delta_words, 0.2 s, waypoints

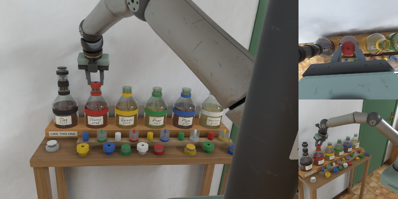R -203 258 856, -4 93 38, 99 0 10, 39. Base. Camera 1228, 2 35 94, 100 -6 0

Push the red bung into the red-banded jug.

R right 0 tipaway 0 open 16 B500500500
